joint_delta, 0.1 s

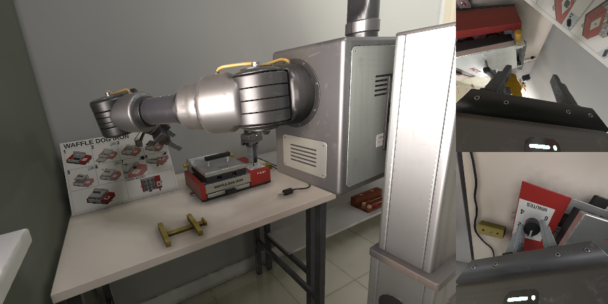R joints 99 2 -115 74 -69 16 -44, 579 -62 107, -1 0 -100, -44 90 0, 31. L joints 85 39 -78 62 -56 27 15, 716 236 225, 31 -72 -62, 87 -6 50, 80. Torso joints 729. Base. Camera -311 540 452, 85 -45 -27, -49 -87 -9

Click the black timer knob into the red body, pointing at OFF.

R498500499503502493504469 B500500500
